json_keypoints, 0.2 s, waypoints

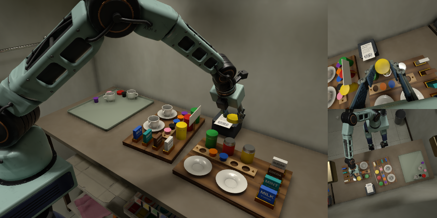R 637 -345 987, 57 -4 -82, -7 -100 0, 50. Base. Camera -110 -559 1424, 71 52 -49, 58 -81 -1
{"arm": {"points": [568.6, -340.5, 1085.8, 639.0, -310.2, 987.2, 634.3, -379.5, 987.0]}, "base": [0.0, 0.0, 0.000]}

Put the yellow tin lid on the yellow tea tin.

{"arm": {"points": [567.4, -389.7, 1065.6, 638.2, -363.5, 967.2, 633.3, -426.2, 967.0]}, "base": [-0.2, -0.2, -0.001]}
